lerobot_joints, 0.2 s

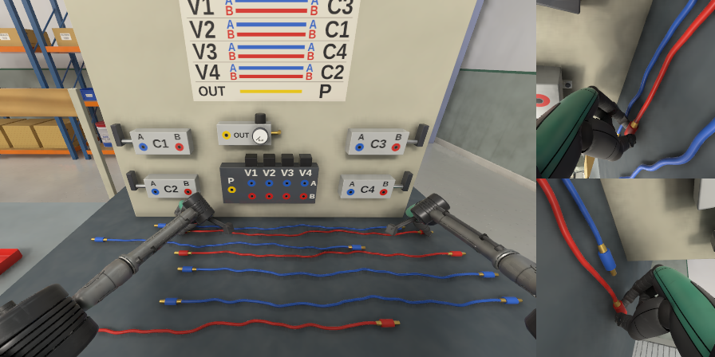R joints 70 34 -62 37 24 -45 8, 705 -503 15, 1 -62 -79, 100 0 1, 0, tips 15 37 124, 16 59 126, 6 44 67, -10 40 59, -21 40 54. L joints 63 17 -52 50 1 -67 21, 709 278 15, 2 61 -79, -100 1 -2, 0, tips 14 -37 124, 16 -60 126, 6 -44 67, -10 -40 59, -21 -40 54. Torso joints 269. Base. Head 0 22. Camera 139 0 501, 89 0 -46, 0 -100 0
{"right_j1.pos": 70.1, "right_j2.pos": 34.3, "right_j3.pos": -62.0, "right_j4.pos": 36.9, "right_j5.pos": 24.2, "right_j6.pos": -44.7, "right_j7.pos": 7.6, "right_grip.pos": 0, "right_thumb_x.pos": 14.6, "right_thumb_y.pos": 36.9, "right_thumb_z.pos": 123.7, "right_index_x.pos": 15.6, "right_index_y.pos": 59.5, "right_index_z.pos": 125.7, "right_middle_x.pos": 6.5, "right_middle_y.pos": 44.2, "right_middle_z.pos": 66.9, "right_ring_x.pos": -9.8, "right_ring_y.pos": 40.4, "right_ring_z.pos": 59.5, "right_little_x.pos": -21.3, "right_little_y.pos": 39.9, "right_little_z.pos": 53.6, "left_j1.pos": 63.4, "left_j2.pos": 16.6, "left_j3.pos": -51.7, "left_j4.pos": 50.4, "left_j5.pos": 1.2, "left_j6.pos": -67.5, "left_j7.pos": 20.7, "left_grip.pos": 0, "left_thumb_x.pos": 14.4, "left_thumb_y.pos": -37.4, "left_thumb_z.pos": 123.9, "left_index_x.pos": 15.7, "left_index_y.pos": -59.9, "left_index_z.pos": 126.1, "left_middle_x.pos": 6.1, "left_middle_y.pos": -44.2, "left_middle_z.pos": 67.0, "left_ring_x.pos": -9.7, "left_ring_y.pos": -40.2, "left_ring_z.pos": 59.3, "left_little_x.pos": -21.1, "left_little_y.pos": -39.5, "left_little_z.pos": 53.6, "t1.pos": 268.5, "forward.pos": 0.0, "left.pos": 0.0, "turn_left.pos": 0.0, "pan.pos": 0.1, "tilt.pos": 22.0}

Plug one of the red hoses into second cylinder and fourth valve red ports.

{"right_j1.pos": 69.1, "right_j2.pos": 38.9, "right_j3.pos": -61.6, "right_j4.pos": 46.1, "right_j5.pos": 24.9, "right_j6.pos": -48.8, "right_j7.pos": 8.1, "right_grip.pos": 0, "right_thumb_x.pos": 18.6, "right_thumb_y.pos": 63.9, "right_thumb_z.pos": 110.7, "right_index_x.pos": 21.6, "right_index_y.pos": 30.0, "right_index_z.pos": 110.7, "right_middle_x.pos": 6.5, "right_middle_y.pos": 44.2, "right_middle_z.pos": 63.9, "right_ring_x.pos": -9.8, "right_ring_y.pos": 41.5, "right_ring_z.pos": 56.7, "right_little_x.pos": -21.3, "right_little_y.pos": 40.9, "right_little_z.pos": 51.7, "left_j1.pos": 62.1, "left_j2.pos": 19.4, "left_j3.pos": -51.1, "left_j4.pos": 56.2, "left_j5.pos": 2.7, "left_j6.pos": -68.7, "left_j7.pos": 18.3, "left_grip.pos": 0, "left_thumb_x.pos": 18.4, "left_thumb_y.pos": -64.9, "left_thumb_z.pos": 110.4, "left_index_x.pos": 21.7, "left_index_y.pos": -28.4, "left_index_z.pos": 110.1, "left_middle_x.pos": 6.0, "left_middle_y.pos": -44.2, "left_middle_z.pos": 64.0, "left_ring_x.pos": -9.7, "left_ring_y.pos": -41.3, "left_ring_z.pos": 56.5, "left_little_x.pos": -20.9, "left_little_y.pos": -40.2, "left_little_z.pos": 52.2, "t1.pos": 268.7, "forward.pos": 0.2, "left.pos": 0.0, "turn_left.pos": 0.0, "pan.pos": 0.2, "tilt.pos": 22.0}
